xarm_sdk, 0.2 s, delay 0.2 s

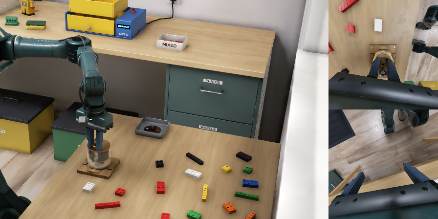R 341 -239 165, 0 0 -100, 0 100 0, 110. L 536 131 104, 0 0 -100, -100 6 0, 21. Base. Camera 1274 -1007 946, -36 81 -46, 90 43 5
right.set_servo_cartesian([341.2, -239.0, 165.3, 180.0, 0.0, 180.0])
right.set_gripper_position(850)
left.set_servo_cartesian([535.8, 131.4, 103.9, -179.9, 0.2, -93.5])
left.set_gripper_position(159)
base.move(0.0, 0.0, 0.0)

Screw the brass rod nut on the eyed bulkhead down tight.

right.set_servo_cartesian([341.3, -238.9, 165.3, 180.0, 0.0, 180.0])
left.set_servo_cartesian([532.9, 132.6, 103.8, -180.1, 0.0, -131.1])
left.set_gripper_position(0)
base.move(-0.1, 0.1, 0.0)
